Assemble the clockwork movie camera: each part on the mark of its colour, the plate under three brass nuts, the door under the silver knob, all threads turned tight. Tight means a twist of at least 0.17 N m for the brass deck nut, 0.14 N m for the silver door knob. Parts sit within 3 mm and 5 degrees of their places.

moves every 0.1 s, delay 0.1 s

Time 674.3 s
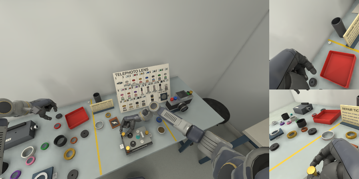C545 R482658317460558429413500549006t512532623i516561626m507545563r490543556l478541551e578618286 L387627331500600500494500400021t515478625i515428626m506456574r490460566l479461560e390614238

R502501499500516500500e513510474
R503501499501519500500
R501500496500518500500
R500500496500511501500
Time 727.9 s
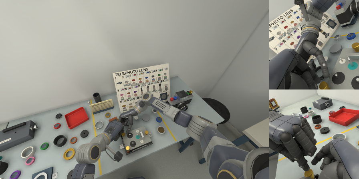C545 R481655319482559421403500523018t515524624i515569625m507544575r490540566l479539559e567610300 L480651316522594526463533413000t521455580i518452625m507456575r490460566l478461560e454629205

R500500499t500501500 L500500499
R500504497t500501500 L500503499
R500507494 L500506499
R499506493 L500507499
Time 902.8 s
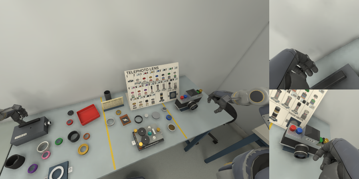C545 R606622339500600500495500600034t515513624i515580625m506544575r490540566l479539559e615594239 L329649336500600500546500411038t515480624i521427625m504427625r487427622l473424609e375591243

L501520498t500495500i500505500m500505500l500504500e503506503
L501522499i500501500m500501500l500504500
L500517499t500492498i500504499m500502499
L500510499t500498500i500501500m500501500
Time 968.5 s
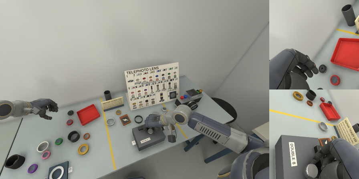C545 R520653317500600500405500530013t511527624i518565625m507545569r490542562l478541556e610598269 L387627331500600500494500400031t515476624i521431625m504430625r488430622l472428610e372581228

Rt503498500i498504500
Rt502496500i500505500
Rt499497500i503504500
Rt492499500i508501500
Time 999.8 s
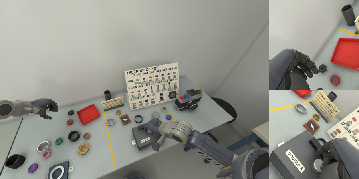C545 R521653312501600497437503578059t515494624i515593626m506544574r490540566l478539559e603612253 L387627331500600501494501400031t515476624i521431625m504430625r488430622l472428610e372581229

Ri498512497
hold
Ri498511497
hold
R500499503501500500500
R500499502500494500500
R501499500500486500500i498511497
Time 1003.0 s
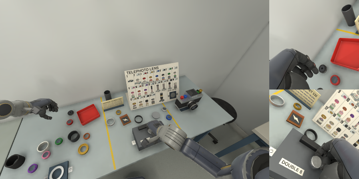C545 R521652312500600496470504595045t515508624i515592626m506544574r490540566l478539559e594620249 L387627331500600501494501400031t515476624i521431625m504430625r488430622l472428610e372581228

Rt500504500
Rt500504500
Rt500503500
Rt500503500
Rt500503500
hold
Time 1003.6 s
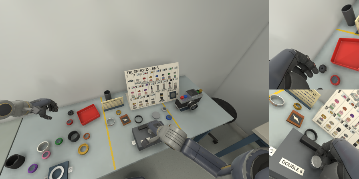C545 R522652312500600496470504595038t515515624i515593626m506544574r490540566l478539559e595620249 L387627331500600500494500400031t515476624i521431625m504430625r488430622l472428610e372581228

Rt500502500
Rt500502500
R501500499t500502500
Rt500497500
Rt500501500i500497500m500500499
Rt501506499i500492500m500500497r500500498l501501498
Rt501512499i500488501r500500497
Ri500489501m500500497r500500497l501500497
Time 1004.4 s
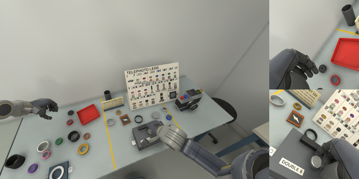C545 R522652312500600496470504595033t516519624i516591626m506544572r490540565l479539558e595620248 L387627331500600500494500400031t515476624i521431625m504430625r488430622l472428610e372581228

Rt500509499i500487500m500500497r500500497l500500498
R501500497m500500497r500500497l500500498
R501500497t500504499i500487499m500500497r500500497l500500498
R501500497m500500497r500500497l501501498
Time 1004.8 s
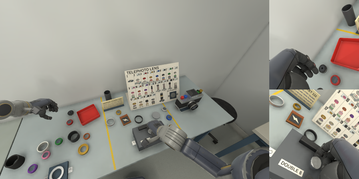C545 R522652312500600497470503595022t516529623i515588626m506544569r490540562l479540556e595620248 L387627331500600500494500400031t515476624i521431625m504430625r488430622l472428610e372581227

R501500498m500500497r500501497l500501498
Rm500500497l500501498
R501500497m500500497r500501498l500500498
R501500498m500501498l500501498
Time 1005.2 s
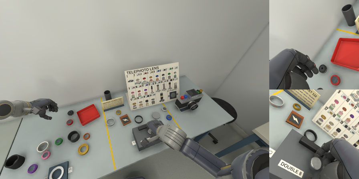C545 R521652312500600496470503595019t516531622i515587626m506544565r490541558l479541553e594621248 L387627331500600500494500400031t515476624i521431625m504430625r488430622l472428610e372581227

Rm500501498r499501498
hold
R501500498r499501499
Rr500502499
R501500498
Rr500501500
R501500498
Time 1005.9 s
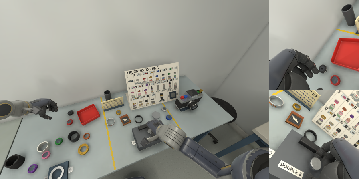C545 R521652313500600497470503595018t516531622i515585626m506545563r490543556l478542551e594621249 L387627331500600500494500400031t515476624i521431625m504430625r488430622l472428610e372581228

Ri501491500
R501500498
hold
R500500498500499500500
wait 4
R501500498
hold
hold
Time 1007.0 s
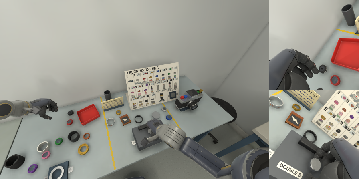C545 R521652313500600497470503595018t516531622i515583626m506545563r490543556l478542551e594621249 L387627331500600500494500400031t515476624i521431625m504430625r488430622l472428610e372581228

R500500498500500500500
hold
hold
R501500498
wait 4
R501500499
hold
hold
R501500498500500500500
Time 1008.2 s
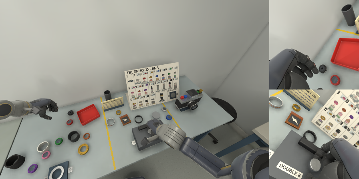C545 R521652313500600497470502595017t516531622i515582626m506545563r490543556l478542551e594621249 L387627331500600500494500400031t515476624i521431625m504430625r488430622l472428610e372581228

hold
R500500499
hold
hold
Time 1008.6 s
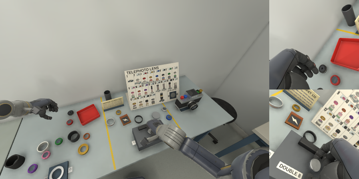C545 R521652313500600498470502595017t516531622i515582626m506545563r490543556l478542551e594621249 L387627331500600500494500400031t515476624i521431625m504430625r488430622l472428610e372581228

R501500498500500501500
R501500499
hold
hold
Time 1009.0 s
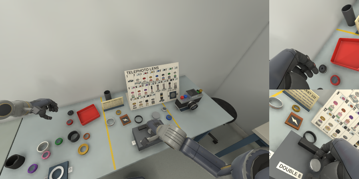C545 R521652314499600498470502595017t516531622i515581626m506545563r490543556l478542551e594621248 L387627331500600500494500400031t515476624i521431625m504430625r488430622l472428610e372581228

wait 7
R501500498500500500500
hold
hold
R501500499500500500500
hold
hold
hold
hold
R501500499500500500500
hold
hold
hold
R501500499500500500500t500497501i500497500
Rt500499500i500495499
Rt500501500
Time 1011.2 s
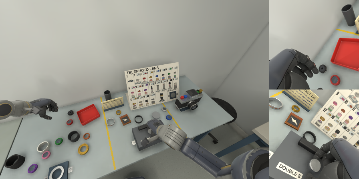C545 R521653314499600499470501595017t516531622i515581626m506545563r490543556l478542551e595620248 L387627331500600500494500400031t515476624i521431625m504430625r488430622l472428610e372581228

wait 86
R502499499
hold
Ri500495500
hold
hold
R501498499
R501496499
R501494499
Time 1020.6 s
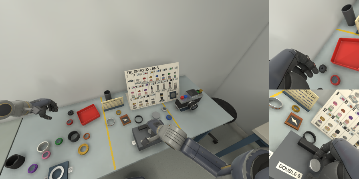C545 R521652314499600499470501595016t516532622i516581626m506545562r490543556l478542551e595620248 L387627331500600500494500400031t515476624i521431625m504430625r488430622l472428610e372581228

R501492498
R502493497t500506499i500488498
R501494498t500505499i500490498
R501495499t499488502i499499500m500499504r500499503l501499503
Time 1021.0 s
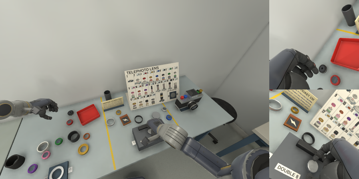C545 R521649314499600499470501595011t516534622i515575625m506545562r490543556l478542551e594621249 L387627331500600500494500400031t515476624i521431625m504430625r488430622l472428610e372581228

R501495499i499500501m500499511r500497509l501498507
R501494499m500499510l501498507
Rm500500507
Rr500500502l500500502
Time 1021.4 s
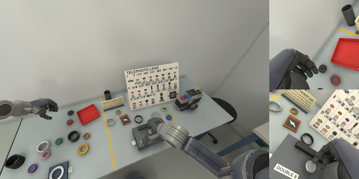C545 R521647314499600499470501595022t515522624i515573626m506543572r490540564l479540558e593621250 L387627331500600500494500400031t515476624i521431625m504430625r488430622l472428610e372581228

Rr500500502l500500501
Rr500500501
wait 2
R501499500
R500499500
hold
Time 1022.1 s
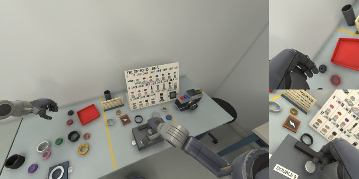C545 R521647314499600499470501595023t515521624i515573626m507544574r490540566l479539559e593621250 L387627331500600500494500400031t515476624i521431625m504430625r488430622l472428610e372581228

hold
R501500500500492500500t500498500i500501500
R500500501500482500500
R501501502501473500500
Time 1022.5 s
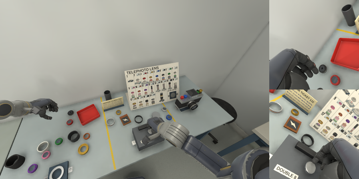C545 R521647314499600498462501592024t515520624i515574626m507544574r490540566l479539559e597619251 L387627331500600500494500400031t515476624i521431625m504430625r488430622l472428610e372581228

R501501502501465500500
R501501502500462500500e528464525
R500500503500462501500
R500500503500462501500
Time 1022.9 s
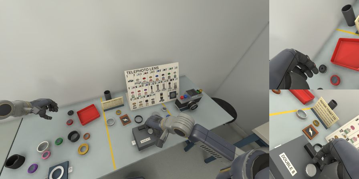C545 R521648315501600499421502561025t515519624i515574626m507544574r490540566l479539559e608604262 L387627331500600501494500400031t515476624i521431625m504430625r488430622l472428610e372581228

R500500503501462501500e507474532
R499500503501461501500
R499501502500462501500
R499500501500469501500
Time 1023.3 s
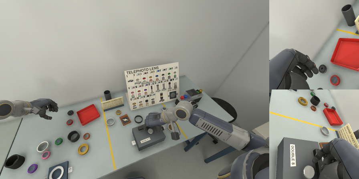C545 R521648317501600500400501507025t515519624i515574626m507544574r490540566l479539559e609595276 L387627331500600500494500400031t515476624i521431625m504430625r488430622l472428610e372581228

R500500500500478501500
R500500499500489501500
R500500499500497500500
hold
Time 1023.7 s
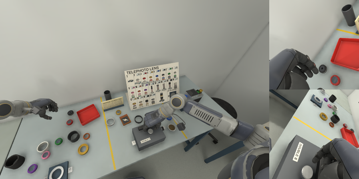C545 R520648318499600500402499480025t515519624i515574626m507544574r490540566l479539559e607594280 L387627331500600500494500400031t515476624i521431625m504430625r488430622l472428610e372581227

hold
R502505498
R502510497
R501510498
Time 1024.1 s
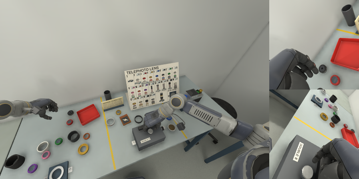C545 R520650317500600500402500480025t515519624i515574626m507544574r490540566l479539559e607595280 L387627331500600500494500400031t515476624i521431625m504430625r488430622l472428610e372581228

R501507499
R501504499
hold
hold
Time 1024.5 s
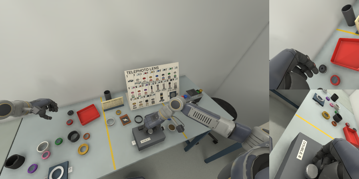C545 R521653317500600500402500480025t515519624i515574626m507544574r490540566l479539559e606596279 L387627331500600500494500400031t515476624i521431625m504430625r488430622l472428610e372581228

Rt500504500i500494500
Rt500505500
Rt500505500i500493499
Rt500504500i500493499
Rt500504500i500494500
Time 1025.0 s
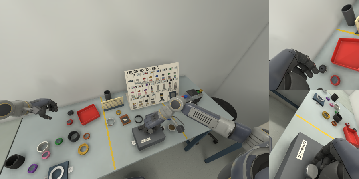C545 R521653317500600500402500480017t515524624i515568625m507544574r490540566l479539559e606596279 L387627331500600500494500400031t515476624i521431625m504430625r488430622l472428610e372581228

R501500499t500504500i501500500
Rt500505499i501494499
Rt502517495i503482494m500500498r500500498l500500498
Rt503528490i505470488m500500497r500500497
Rt504531487i506467485m500500497r500500497l501500497
Rt503532487m500500497r500500497
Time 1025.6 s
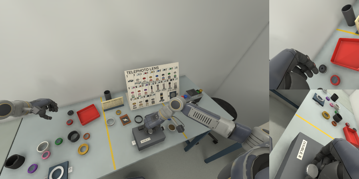C545 R521653317500600500402500480012t515528624i515565625m507544571r490540563l479539557e606596279 L387627331500600500494500400031t515476624i521431625m504430625r488430622l472428610e372581228

Rm500500497r500500497l501501498
Rm500500497r500500497l500500498
Rm500500497r500500497l500500498
hold
Rm500500497r500501497l500501498
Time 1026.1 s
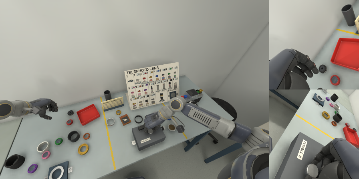C545 R521653317500600499402499480012t515528624i515565625m507544567r490540559l479540554e606597279 L387627331500600500494500400031t515476624i521431625m504430625r488430622l472428610e372581228

hold
Rm500500497l500501498
hold
Rm500501498r500501499l500501499
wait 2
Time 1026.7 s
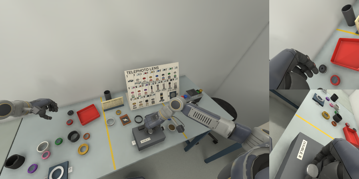C545 R521653317500600499402499480012t515528624i515565625m507545563r490542556l478542551e606597279 L387627331500600500494500400031t515476624i521431625m504430625r488430622l472428610e372581228

Rr499502499
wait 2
R500500499501503500500
R500499499501507500500
R501499500500509500500
R500499500500510500500e503498495
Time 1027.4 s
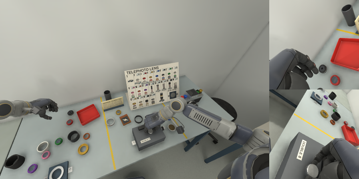C545 R520653317499600500401499487012t514528624i515565625m507545563r490543556l478542551e607597277 L387627331500600500494500400031t515476624i521431625m504430625r488430622l472428610e372581228

R500499500500510500500
R501499500500509500500
hold
R501499501501502500500t508532487
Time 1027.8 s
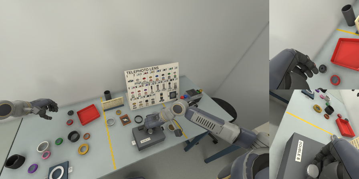C545 R520653317499600499400499500012t511528624i516565625m507545563r490543556l478542551e608597274 L387627331500600500494500400031t515476624i521431625m504430625r488430622l472428610e372581228

hold
hold
R501499501500503500500t509532487
R501499501500506500500
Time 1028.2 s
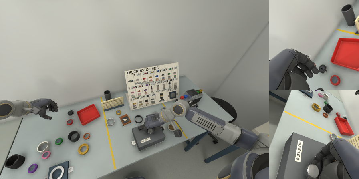C545 R520653317499600499400499501012t511528624i516565625m507545563r490543556l478542551e608597274 L387627331500600500494500400031t515476624i521431625m504430625r488430622l472428610e372581228

R501499501501507500500
R501499501501508500500t511532487i505469486
R501499501501508500500
R501499501500507500500
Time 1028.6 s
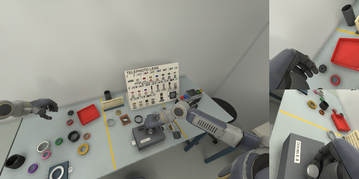C545 R520653317499600500400499509012t510528624i516564625m507545563r490543556l478542551e609598272 L387627331500600501494501400031t515476624i521431625m504430625r488430622l472428610e372581228

R501499501500505500500t513532487
hold
Rt514533486
hold
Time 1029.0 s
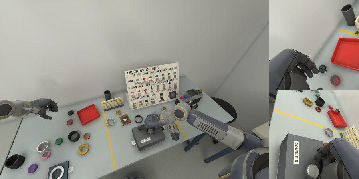C545 R520653317499600500401499515012t510528624i517564625m507545563r490543556l478542551e609598271 L387627331500600500494500400031t515476624i521431625m504430625r488430622l472428610e372581228

Rt515533486
hold
R501500499500500500500
Rt516533486
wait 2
R501500500500500500500t514529489i503473489
R501499500501498499500t507512497i501488497
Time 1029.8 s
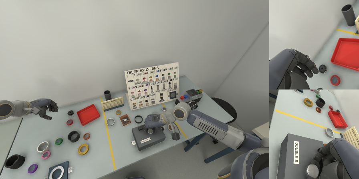C545 R520653317499600499401499514012t510528624i517564625m507545563r490543556l478542551e609598271 L387627331500600500494500400031t515476624i521431625m504430625r488430622l472428610e372581228

R501499500501497499500t500499500i500501500
R501499501500497500500t499498500i500502500
R501498501t499498500i500503500
R501496499t500497500i500503500
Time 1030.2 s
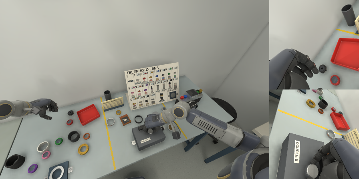C545 R521653318500600500400500509016t510525624i517567625m507545563r490543556l478542551e609598272 L387627331500600500494500400031t515476624i521431625m504430625r488430622l472428610e372581228

R501492498t502492500i499507500m500499504r500498504l501498502
R501488498t503494500i498507500m500499506r500499503l500499502
R501485499t503496500i498504500m500500506r500498507l501498505
R500485499t503500500m499500506l500500504
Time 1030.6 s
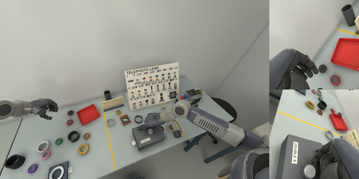C545 R521650317500600500400500509024t512519624i516574625m507544566r490542558l478540553e609597272 L387627331500600500494500400031t515476624i521431625m504430625r488430622l472428610e372581228

R500490499m499500505r500500504l500499502
Rm500499504r500500502l500500502
Rm500500502r500500502
Rm500500502
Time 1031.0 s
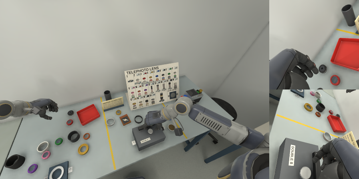C545 R521645317500600500400500509025t515519624i515575625m506543573r490541564l478540557e610595273 L387627331500600500494500400031t515476624i521431625m504430625r488430622l472428610e372581228

R502499499m500500501r500500502l501500502
R509493500
R520486501
R535482502e514486481
